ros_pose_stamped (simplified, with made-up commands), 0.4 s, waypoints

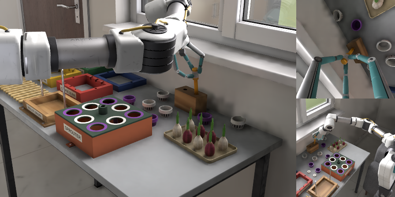R 842 -81 163, 61 1 -79, -41 86 -30, 19, tips 0 -16 199, 14 8 199, -13 8 200. Base. Camera -128 -1004 605, 59 72 -38, 78 -63 0
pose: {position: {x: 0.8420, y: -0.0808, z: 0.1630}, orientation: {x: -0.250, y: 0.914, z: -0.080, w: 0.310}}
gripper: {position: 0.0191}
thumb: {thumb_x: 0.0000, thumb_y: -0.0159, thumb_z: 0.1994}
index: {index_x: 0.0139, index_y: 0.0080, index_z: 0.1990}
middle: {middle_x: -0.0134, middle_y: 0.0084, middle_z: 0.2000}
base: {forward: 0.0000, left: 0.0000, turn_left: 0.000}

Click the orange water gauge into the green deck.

pose: {position: {x: 0.8195, y: -0.0786, z: 0.1826}, orientation: {x: -0.249, y: 0.908, z: -0.083, w: 0.326}}
gripper: {position: 0.0041}
thumb: {thumb_x: 0.0000, thumb_y: -0.0079, thumb_z: 0.1969}
index: {index_x: 0.0061, index_y: 0.0034, index_z: 0.1962}
middle: {middle_x: -0.0039, middle_y: 0.0010, middle_z: 0.1963}
base: {forward: -0.0001, left: 0.0004, turn_left: 0.000}
